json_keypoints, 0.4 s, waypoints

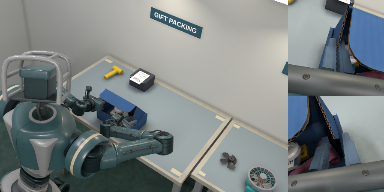R 484 -106 106, 93 -5 -37, -8 -99 -8, 23. L 500 98 123, 94 3 -34, 6 -100 7, 2. Base. Camera -525 -781 1312, 65 40 -65, 58 -81 9
{"right": {"points": [372.9, -100.9, 150.3, 486.2, -85.1, 108.0, 482.6, -127.8, 104.4]}, "left": {"points": [387.6, 94.3, 164.4, 501.0, 87.3, 124.1, 499.7, 109.5, 122.7]}, "base": [0.0, 0.0, 0.000]}

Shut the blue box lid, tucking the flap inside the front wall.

{"right": {"points": [350.0, -133.2, 167.5, 461.4, -120.2, 122.1, 459.9, -150.3, 119.9]}, "left": {"points": [389.1, 94.9, 161.8, 501.4, 88.7, 118.9, 500.2, 108.6, 117.6]}}
